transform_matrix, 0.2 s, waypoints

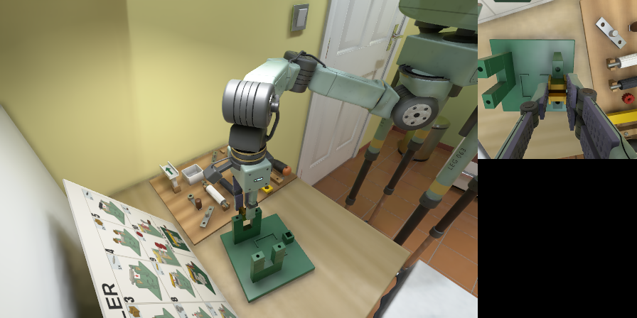R 784 143 134, 0 0 -100, 12 -99 0, 21. Base. Camera 895 455 532, -22 -75 -62, -96 29 -1
matrix: 0.993 0.120 0.002 0.784 0.120 -0.993 -0.004 0.143 0.002 0.004 -1.000 0.134; gripper: 0.021
base: 0.000 0.000 0.000

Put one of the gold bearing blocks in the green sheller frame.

matrix: 0.993 0.119 0.003 0.784 0.119 -0.993 -0.004 0.143 0.002 0.004 -1.000 0.129; gripper: 0.000
